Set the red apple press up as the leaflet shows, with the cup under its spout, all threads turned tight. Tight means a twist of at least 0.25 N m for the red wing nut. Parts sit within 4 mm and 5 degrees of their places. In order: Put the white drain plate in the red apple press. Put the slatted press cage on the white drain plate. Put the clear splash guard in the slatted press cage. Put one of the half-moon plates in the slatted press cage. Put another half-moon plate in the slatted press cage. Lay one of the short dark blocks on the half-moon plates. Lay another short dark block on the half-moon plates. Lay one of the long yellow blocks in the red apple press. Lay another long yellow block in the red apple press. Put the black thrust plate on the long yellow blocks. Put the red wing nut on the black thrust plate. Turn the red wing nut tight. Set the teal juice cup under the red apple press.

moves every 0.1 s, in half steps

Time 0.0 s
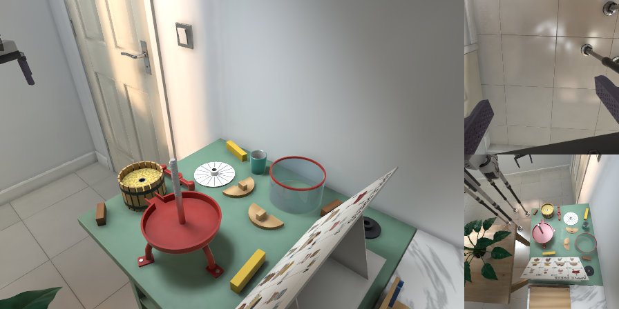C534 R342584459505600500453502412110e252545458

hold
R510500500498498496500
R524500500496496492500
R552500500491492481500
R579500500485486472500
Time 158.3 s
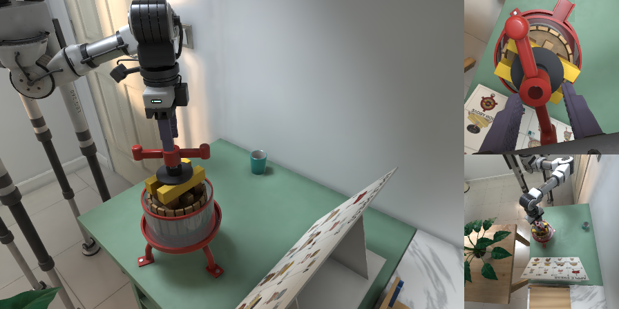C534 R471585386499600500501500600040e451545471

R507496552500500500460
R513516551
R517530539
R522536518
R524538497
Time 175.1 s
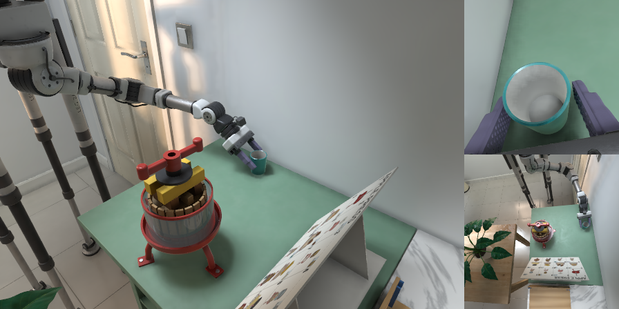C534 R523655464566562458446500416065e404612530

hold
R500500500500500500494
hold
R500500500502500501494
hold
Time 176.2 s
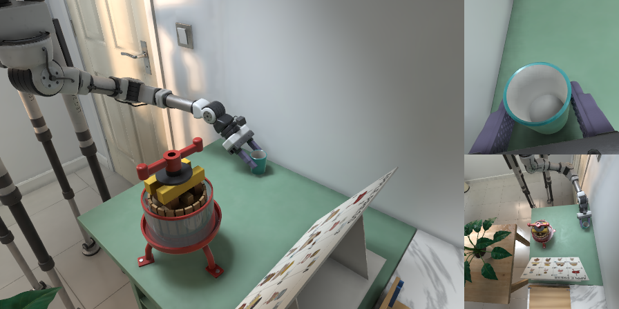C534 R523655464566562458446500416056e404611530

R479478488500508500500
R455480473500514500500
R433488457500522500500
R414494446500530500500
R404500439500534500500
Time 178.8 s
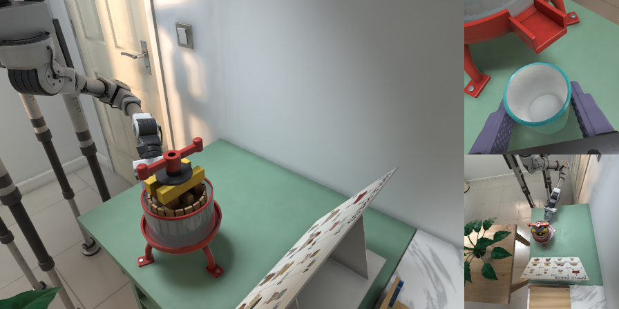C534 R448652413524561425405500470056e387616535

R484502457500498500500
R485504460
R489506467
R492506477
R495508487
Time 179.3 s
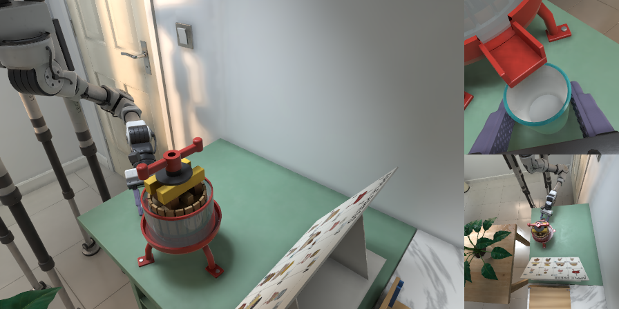C534 R445653404525561425405500469056e390623529

R498508496
R500506500
hold
R502502501502500501500
hold
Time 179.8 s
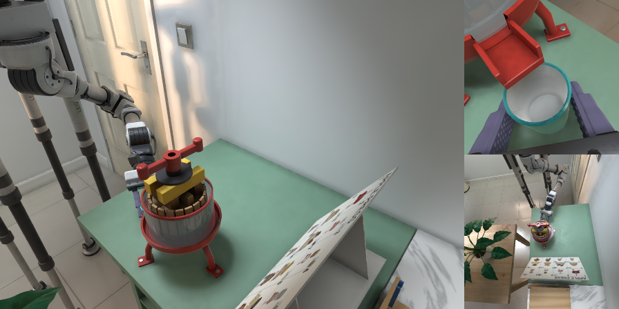C534 R445654404524562425405500469056e390624529

hold
R500502500500500500516
hold
hold
hold
R500500500
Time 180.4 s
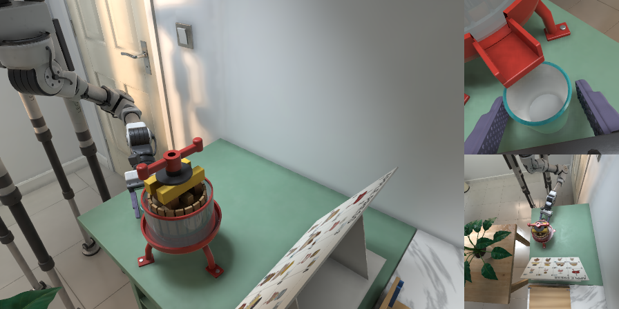C534 R445654404524562425405500469072e390624529

R498500506
R495498514
R491496526
R489494536
R486484544
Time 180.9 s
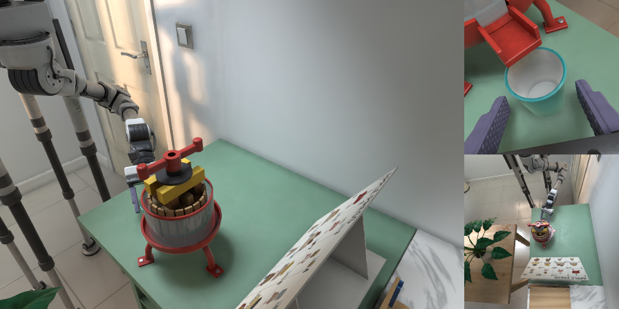C534 R443653410524562425405500469072e386620533

R486472544500500500538
R488458538
R491452530e481462523
R493456520e488472516
R496468512e493482510
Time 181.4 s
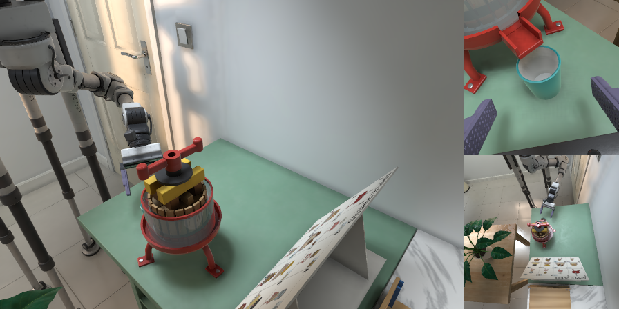C534 R440643418525561425405500469109e380610540

R497484505
hold
R500500500
hold
hold
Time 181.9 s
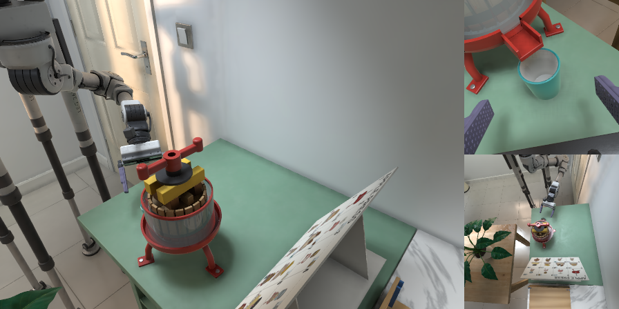C534 R440642418524561425405500469110e380609540

hold
hold
hold
hold
hold
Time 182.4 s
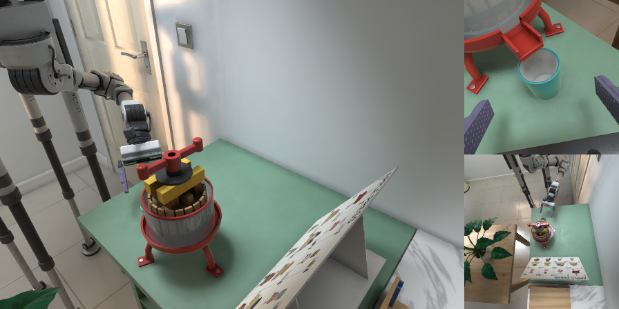C534 R440642418524561425405500469110e380609540

done
